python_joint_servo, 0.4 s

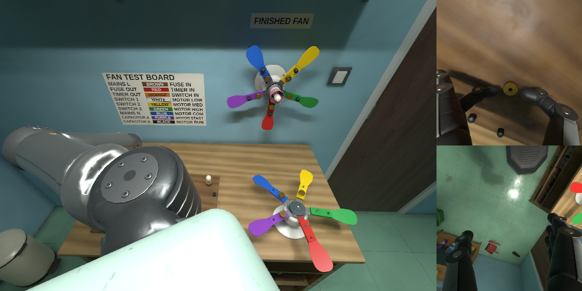R joints -38 143 48 101 -76 37 54, 521 -269 453, 0 0 -100, 0 100 0, 126, tips 0 -75 145, 23 74 147, 0 74 147, -23 74 147. L joints 102 130 -136 88 -51 -5 46, 47 665 19, 3 0 -100, -100 5 -3, 35, tips 0 28 129, 23 -101 131, 0 -25 131, -23 -102 129. Torso joints 872. Base. Head 64 42. Camera 89 77 785, 33 66 -67, 90 -44 0
right.servo_j([-0.671, 2.502, 0.834, 1.766, -1.328, 0.648, 0.941])
right.gripper.move(0.126)
right.move_thumb(0.000, -0.075, 0.145)
right.move_index(0.023, 0.074, 0.147)
right.move_middle(0.000, 0.074, 0.147)
right.move_ring(-0.023, 0.074, 0.147)
left.servo_j([1.775, 2.273, -2.379, 1.542, -0.890, -0.091, 0.800])
left.gripper.move(0.035)
left.move_thumb(0.000, 0.028, 0.129)
left.move_index(0.023, -0.101, 0.131)
left.move_middle(0.000, -0.025, 0.131)
left.move_ring(-0.023, -0.102, 0.129)
torso.move(0.872)
base.move(0.000, 0.000, 0.000)
head.move(1.114, 0.739)

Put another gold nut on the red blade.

left.servo_j([1.799, 2.266, -2.415, 1.520, -0.872, -0.091, 0.792])
left.move_index(0.023, -0.104, 0.129)
left.move_middle(0.000, -0.025, 0.130)
left.move_ring(-0.023, -0.103, 0.129)
